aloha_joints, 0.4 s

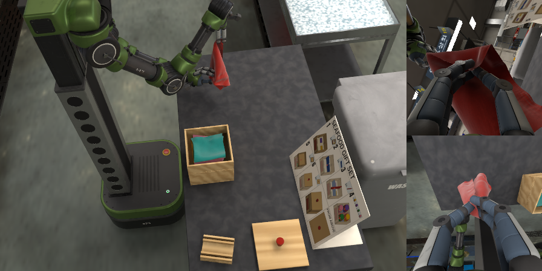R joints -28 30 107 37 -111 140, 507 79 353, 0 0 -100, 1 -100 0, 0, tips 0 -7 146, 12 1 147, -12 2 148. L joints -13 -20 82 135 -27 -141, 463 61 162, 72 -44 54, 46 -28 -84, 0, tips 0 4 147, 12 -8 148, -12 -6 147. Torso joints 717. Base. Camera 404 -1271 1566, -1 58 -81, 99 -8 -7
[-0.219, -0.348, 1.435, 2.361, -0.475, -2.463, 0.00, 0.000, 0.004, 0.147, 0.012, -0.008, 0.148, -0.012, -0.006, 0.147, -0.492, 0.525, 1.863, 0.654, -1.932, 2.439, 0.00, 0.000, -0.007, 0.146, 0.012, 0.001, 0.147, -0.012, 0.002, 0.148, 0.717, 0.000, 0.000, 0.000]

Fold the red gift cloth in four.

[-0.219, -0.348, 1.435, 2.362, -0.475, -2.463, 0.00, 0.000, -0.010, 0.140, 0.012, 0.007, 0.143, -0.012, 0.005, 0.143, -0.492, 0.525, 1.864, 0.654, -1.932, 2.439, 0.00, 0.000, 0.008, 0.138, 0.012, -0.010, 0.141, -0.012, -0.011, 0.141, 0.717, 0.000, 0.000, 0.000]
